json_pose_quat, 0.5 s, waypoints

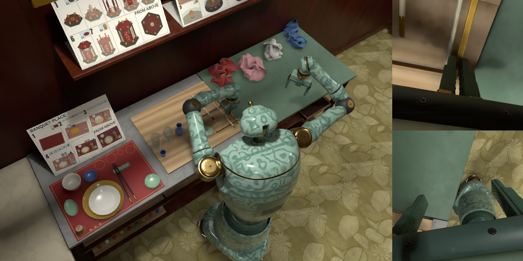R 413 -416 233, 2 0 -100, -76 -66 -1, 99. L 503 -62 69, 1 -1 -100, 23 -97 1, 7. Base. Camera -455 572 1627, 49 -22 -84, -36 -93 3
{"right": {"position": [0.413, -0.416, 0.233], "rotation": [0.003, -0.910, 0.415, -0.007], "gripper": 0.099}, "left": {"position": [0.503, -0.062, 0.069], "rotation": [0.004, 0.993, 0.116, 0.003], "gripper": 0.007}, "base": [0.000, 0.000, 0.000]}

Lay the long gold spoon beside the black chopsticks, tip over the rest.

{"left": {"position": [0.450, 0.111, 0.144], "rotation": [-0.002, 0.993, 0.116, 0.005], "gripper": 0.000}}
